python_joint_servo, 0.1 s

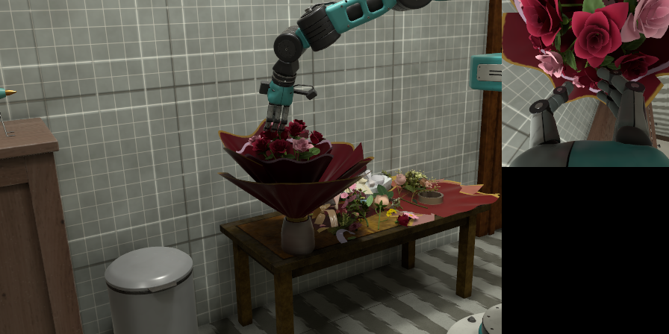R joints -69 85 35 34 44 -114, 399 603 387, 44 2 -90, -82 41 -40, 34, tips 0 -25 122, 19 23 123, 0 24 123, -19 23 123. Camera -714 1235 604, 86 -43 -25, -46 -89 -6
arm.servo_j([-1.202, 1.487, 0.602, 0.597, 0.760, -1.998])
arm.gripper.move(0.034)
arm.move_thumb(0.000, -0.025, 0.122)
arm.move_index(0.019, 0.023, 0.123)
arm.move_middle(0.000, 0.024, 0.123)
arm.move_ring(-0.019, 0.023, 0.123)

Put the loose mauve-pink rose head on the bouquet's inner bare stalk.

arm.gripper.move(0.038)
arm.move_thumb(0.000, -0.029, 0.122)
arm.move_index(0.019, 0.028, 0.123)
arm.move_middle(0.000, 0.028, 0.123)
arm.move_ring(-0.019, 0.027, 0.123)
